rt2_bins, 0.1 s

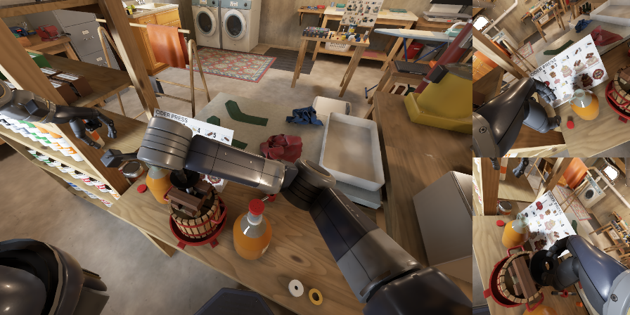R 401 193 1099, 0 0 -100, 94 33 0, 34, tips 15 22 124, 24 71 125, 7 72 125, -10 42 56, -22 42 51. L 480 470 1121, -2 -14 -99, -95 30 -3, 37, tips 15 -21 124, 24 -73 126, 6 -73 125, -10 -40 66, -21 -39 60. Base. Camera 113 12 1493, 67 8 -74, 12 -99 0

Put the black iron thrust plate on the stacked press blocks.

0 127 129 124 128 128 128 204 128 128 128 128 128 128 128 128 128 128 128 128 128 128 128 128 128 128 128 128 128 157 128 128 128 128 128 128 128 128 128 128 128 128 128 128 128 128 128 128
